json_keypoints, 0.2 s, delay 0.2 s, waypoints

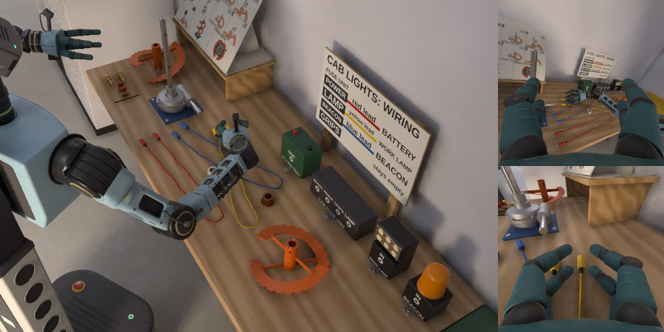R 642 -233 39, 69 65 -33, 68 -73 0, 24, tips 19 -20 131, 19 20 131, -19 19 131, -19 -20 131. L 436 89 361, 53 -84 -7, -79 -53 31, 112, tips 19 66 131, 19 -66 131, -19 -66 131, -19 66 131. Base. Camera -453 -914 1180, 61 34 -72, 50 -87 1
{"right": {"points": [559.5, -310.3, 77.8, 627.6, -216.9, 38.8, 657.3, -248.7, 38.8], "thumb": [18.6, -19.7, 131.4], "index": [18.6, 20.0, 130.9], "middle": [-18.6, 19.3, 131.1], "ring": [-18.6, -19.6, 131.0]}, "left": {"points": [371.6, 189.9, 369.6, 383.7, 54.1, 381.6, 487.7, 123.5, 340.4], "thumb": [18.6, 66.1, 131.0], "index": [18.6, -66.2, 131.0], "middle": [-18.6, -66.2, 131.0], "ring": [-18.6, 66.2, 131.0]}, "base": [0.0, 0.0, 0.000]}

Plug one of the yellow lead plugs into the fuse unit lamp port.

{"right": {"points": [562.0, -310.1, 73.6, 629.2, -216.0, 34.9, 659.2, -247.6, 34.7], "thumb": [18.6, -19.6, 131.4], "index": [18.6, 19.7, 131.1], "middle": [-18.6, 19.6, 131.2], "ring": [-18.6, -19.6, 131.2]}, "left": {"points": [371.6, 188.8, 369.6, 383.7, 53.0, 381.7, 487.7, 122.4, 340.6]}}
